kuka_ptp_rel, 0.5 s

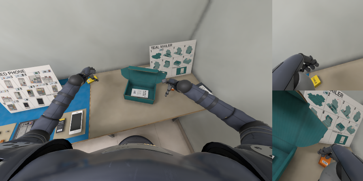R joints 27 50 -49 113 22 -69 72, 514 -227 925, 4 15 -99, 97 -25 0, 96, tips 15 -10 124, 21 104 125, 4 104 125, -12 105 122, -28 103 103. L joints 12 40 -16 101 15 -49 57, 609 334 961, 39 -21 -89, -87 -42 -28, 76, tips 15 -1 124, 21 -92 126, 4 -92 125, -13 -92 122, -27 -94 108. Torso joints 810. Base. Head 1 57. Camera 120 1 1508, 54 1 -84, 2 -100 0

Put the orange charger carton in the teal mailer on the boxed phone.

R: PTP_REL {A1 6.52, A2 0.20, A3 2.65, A4 -19.92, A5 13.26, A6 13.93, A7 -12.10}
R: GRIP(95.8)
L: PTP_REL {A1 17.29, A2 -3.74, A3 -3.56, A4 -23.98, A5 6.40, A6 -11.95, A7 -4.25}
L: GRIP(76.0)
